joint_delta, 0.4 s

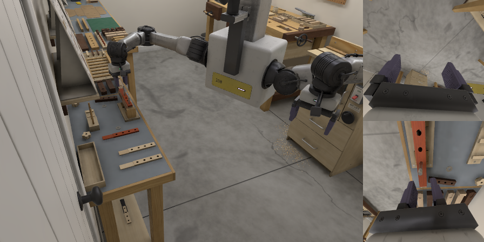R joints 120 95 -114 122 -89 96 135, 343 -488 135, 0 0 -100, 95 -30 0, 32. L joints 10 114 12 123 122 -94 35, 322 410 316, 0 0 -100, 0 -100 0, 94. Torso joints 358. Base. Camera 1080 531 784, -62 -52 -59, -65 76 2

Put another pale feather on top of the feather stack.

R487398523486546483350500 L500500500499500500500500 B500500500
